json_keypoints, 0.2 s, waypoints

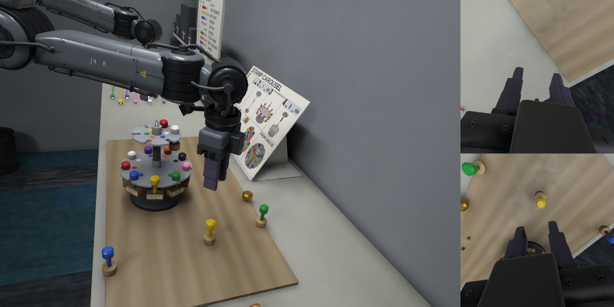R 367 -321 179, -1 1 -100, -58 -81 0, 33. L 222 213 170, 0 0 -100, -65 -76 0, 40. Base. Camera 246 -852 537, 23 85 -48, 97 -20 11
{"right": {"points": [367.5, -321.6, 298.7, 382.1, -299.5, 178.8, 351.6, -342.2, 178.7]}, "left": {"points": [222.4, 212.7, 290.5, 203.0, 190.1, 170.4, 241.8, 235.8, 170.5]}, "base": [0.0, 0.0, 0.000]}

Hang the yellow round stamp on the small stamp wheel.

{"right": {"points": [366.8, -329.7, 252.7, 382.1, -308.6, 132.7, 352.3, -351.8, 132.8]}, "left": {"points": [222.3, 212.8, 290.4, 202.7, 190.2, 170.4, 241.5, 235.9, 170.4]}, "base": [-0.1, 0.0, 0.000]}
